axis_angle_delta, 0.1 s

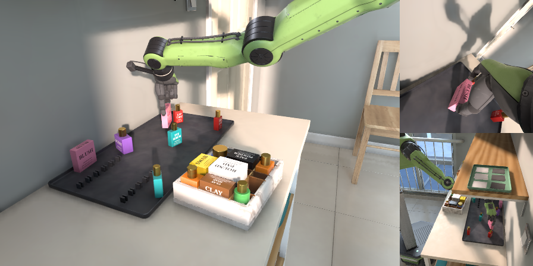R 424 -692 867, -1 -1 -100, -36 -93 1, 40, tips 15 10 124, 15 87 126, 6 44 67, -10 40 58. Base. Camera 547 227 1189, -23 -88 -41, -97 26 -1

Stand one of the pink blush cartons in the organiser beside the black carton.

position: 0.0 0.1 2.6; rotation: -0.35 0.93 -0.03 1.2; gripper: 2.5; thumb: 0.1 1.1 0.0; index: 0.1 -1.2 0.0; middle: 0.0 0.0 -0.2; ring: 0.0 0.1 -0.2
base: 0.0 0.0 0.0
